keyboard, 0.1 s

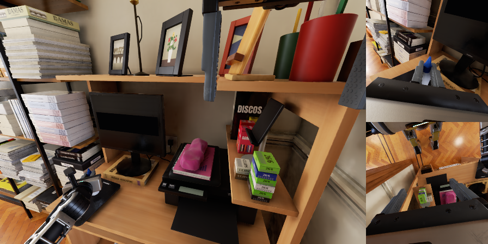R 87 16 130, 0 100 0, -97 0 26, 110. L -407 420 485, -40 21 89, 91 0 41, 18. Camera 1316, 0 34 94, 100 0 0

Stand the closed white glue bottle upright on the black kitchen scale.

L> a1 f1 x6
